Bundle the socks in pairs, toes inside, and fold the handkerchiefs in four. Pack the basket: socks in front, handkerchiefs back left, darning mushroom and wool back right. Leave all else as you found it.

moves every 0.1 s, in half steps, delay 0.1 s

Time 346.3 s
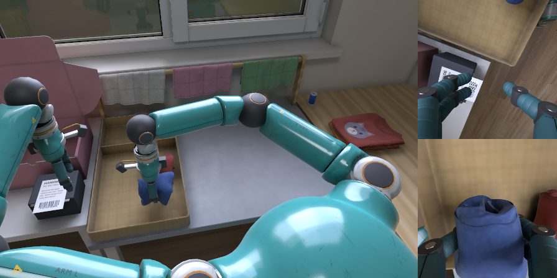C541 R456662376500600500480500598026t500478646i512520646m488521646e525609404 L407630365500600500549500413045t500531646i512470647m488470647e411596294

R500510500
R500510498
R500512500
R498512500
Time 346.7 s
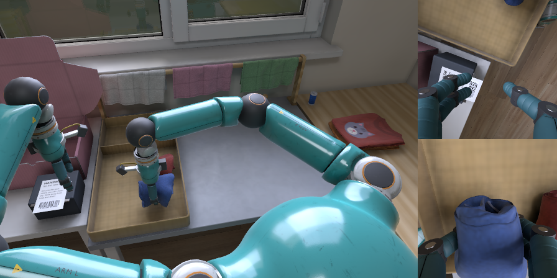C541 R456664376501600500480500598026t500478646i512520646m488521646e525609403 L408630365500600500549500413045t500531646i512470647m488470647e411595293

R498512500
R500512500
R500512500
R500512500
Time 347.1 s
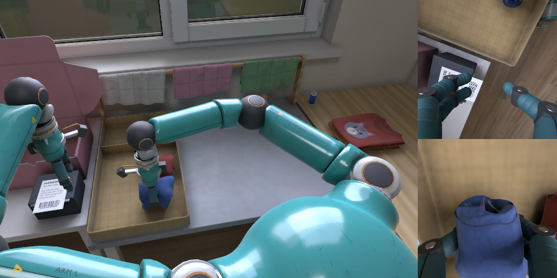C541 R455666376501600500480500598026t500478646i512520646m488521646e525611404 L407630365500600500549500413045t500531646i512470647m488470647e411595293

R500510500
R500510500
R500512500
R500512500
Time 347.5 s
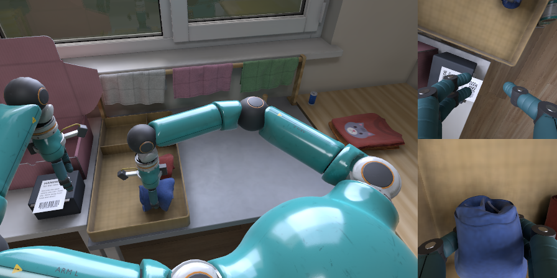C541 R455669376501600500480500598026t500478646i512520646m488521646e524612404 L407630365500600500549500413045t500531646i512470647m488470647e411595293

R498512500
R498510500
hold
R500500500
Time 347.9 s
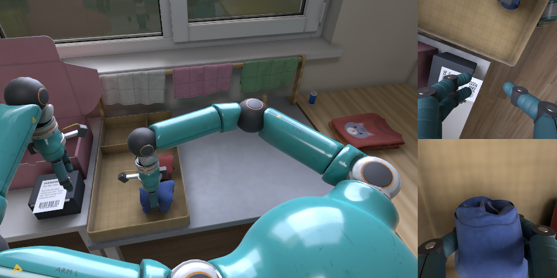C541 R455671376501600500480500598026t500478646i512520646m488521646e524614404 L407630365500600500549500413045t500531646i512470647m488470647e411595293

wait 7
R500500502
Rt500498499i500502500m500501500
R500500502t500495500i500506501m500505501
Rt500493500i500508500m500508500
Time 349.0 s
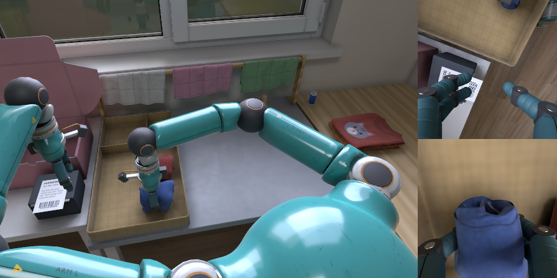C541 R455671376501600500480500598028t500477645i512521646m488521646e524614404 L407630365500600500549500413045t500531646i512470647m488470647e411595293

Rt500494500i500507500m500507500
hold
hold
hold
Rt500497500i500503500m500503500
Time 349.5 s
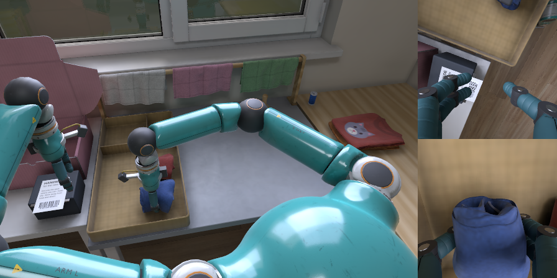C541 R455671376501600500481500598042t500470645i512529647m488529646e524614404 L407630365500600500549500413045t500531646i512470647m488470647e411595293

R500500502
Rt500496500i500504500m500504500
R500500502t500496500i500504500m500503500
R500500502t500497500i500503500
hold
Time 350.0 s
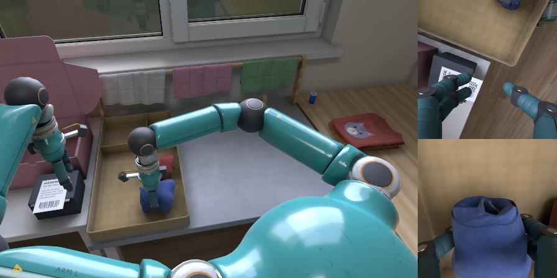C541 R455671376501600500480500598049t500466645i512533647m488533646e524614404 L407630365500600500549500413045t500531646i512470647m488470647e411595293

Rt500497500i500503500m500504500
hold
R500500502t500496500i500504500m500505500
Rt500496500i500504500m500504500
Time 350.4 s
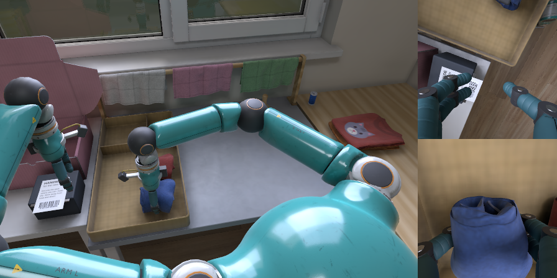C541 R455671377501600500480500598056t500463645i512536647m488536646e524614404 L407630365500600500549500413045t500531646i512470647m488470647e411595293

R500498502t500497500
hold
Rt500497500i500504500m500503500
R500500502
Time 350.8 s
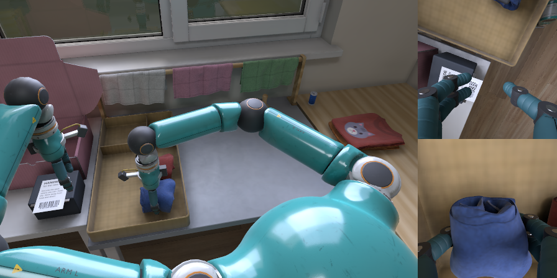C541 R455671377501600500480500598062t500460645i512539646m488539646e524614404 L407630365500600500549500413045t500531646i512470647m488470647e411595293

Rt500496500i500504500m500504500
R500500502t500496500i500504500m500504500
R500500502
hold
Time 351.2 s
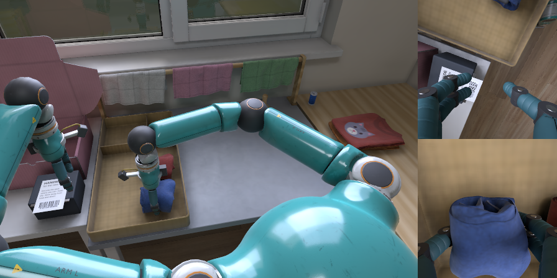C541 R455671377501600500480500598071t500455645i512543647m488543646e524614404 L407630365500600500549500413045t500531646i512470647m488470647e411595293

Rt500497500i500503500m500504500
R500500502i500503500m500503500
Rt500496500i500504500m500504500
R500500502t500496500i500504500m500504500
R500500502
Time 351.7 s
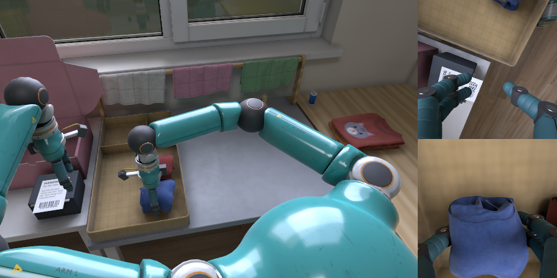C541 R455671378501600500481500598078t500452645i512547647m488547646e525614404 L407630365500600500549500413045t500531646i512470647m488470647e411595293

Rm500502500
Rt500497500i500503500m500503500
Ri500503500m500503500
R500500502t500497500i500503500m500503500
Rt500496500i500504500m500504500
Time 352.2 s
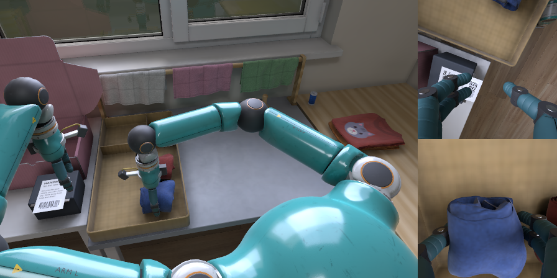C541 R455671378501600500481500598086t500448645i512551647m488551647e525614404 L407630365500600500549500413045t500531646i512470647m488470647e411595293

R500500502
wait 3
Rt500497500i500503500m500503500
R500498502
hold
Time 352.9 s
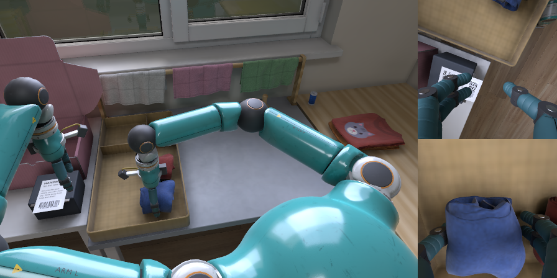C541 R455671378501600500481500598094t500444645i512555647m488555647e525614404 L407630365500600500549500413045t500531646i512470647m488470647e411595293

hold
R500498500
R500488500
R500474500
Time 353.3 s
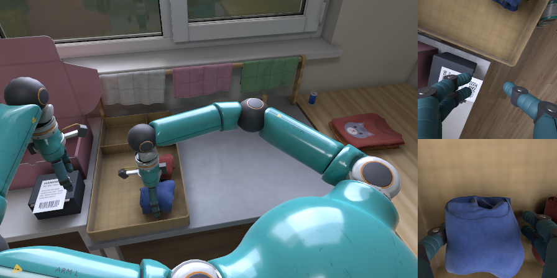C541 R455670379501600500480500598099t500441645i512557647m488557647e525614404 L407630365500600500549500413045t500531646i512470647m488470647e411595293

R500462500
R500456500
R500448500
R500446500
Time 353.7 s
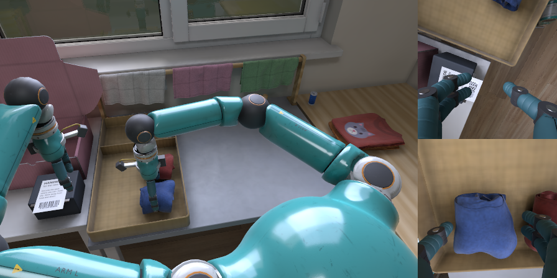C541 R455662379501600500480500598099t500441645i512557647m488557647e525610404 L407630365500600500549500413045t500531646i512470647m488470647e411595293

R500442500
R500446500
R500466500
hold
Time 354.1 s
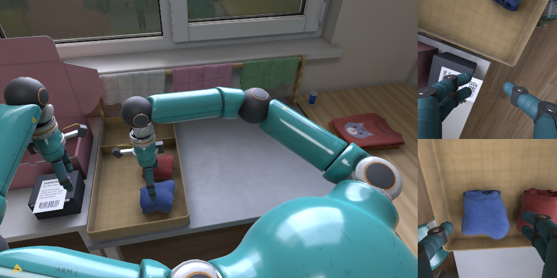C541 R455650379501600500480500598099t500441645i512557647m488557647e525604402 L407630365500600500549500413045t500531646i512470647m488470647e411595293

hold
hold
B501501496
B506506484
B513511467
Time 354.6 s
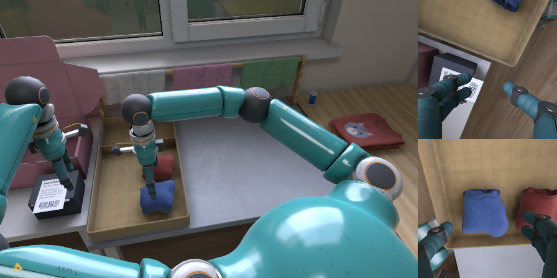C541 R455649379501600500481500598099t500441645i512557647m488557647e525604401 L408630366500600500548500412045t500531646i512470647m488470647e411595294

R495502503 B519516451
B522520440
B524522435
B525521435
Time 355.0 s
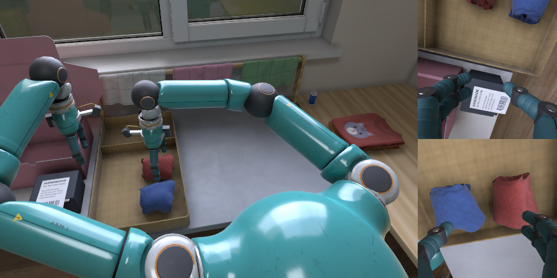C541 R458649397501600500497500600099t500441645i512557647m488557647e530603407 L409630391500600500534500406045t500531646i512470647m488470647e402595316

B523519440
B519516450
B513511465
B506506482
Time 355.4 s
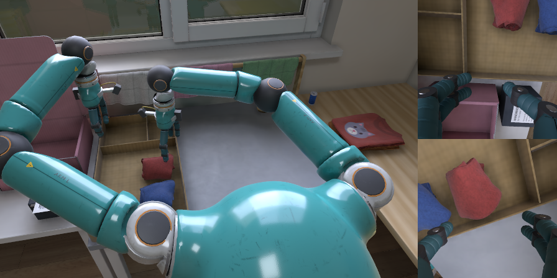C541 R464650416501600500514500599099t500441645i512557647m488557647e537604413 L415631418500600500517500401045t500531646i512470647m488470647e396595347

hold
hold
hold
hold
